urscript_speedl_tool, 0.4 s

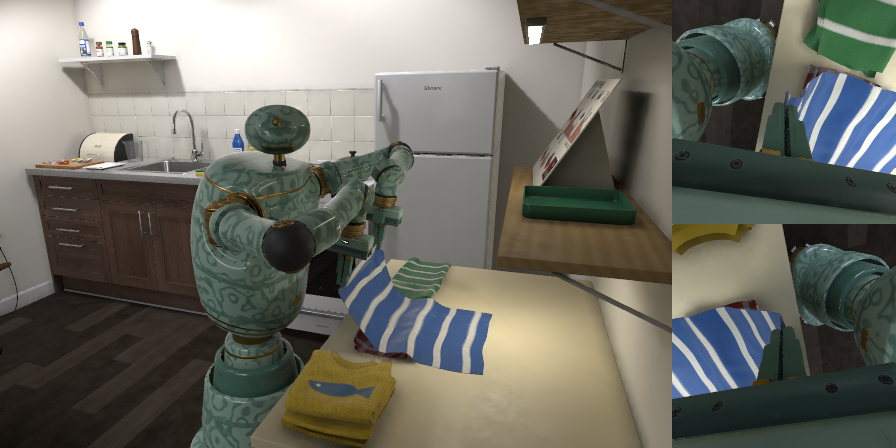R 8 450 1096, -15 99 6, -92 -16 35, 2. L 112 448 1357, -14 99 5, 93 15 -35, 2. Base. Camera 1392, -1 27 96, 100 2 0

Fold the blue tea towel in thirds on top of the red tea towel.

speedl(in_tool([0.000, 0.003, 0.007, -0.03, 0.01, 0.00]), a=5) # right
rq_move(255) # right
speedl(in_tool([0.000, -0.002, 0.006, 0.03, 0.00, 0.00]), a=5) # left
rq_move(252) # left
set_base([0.000, 0.000, 0.000])
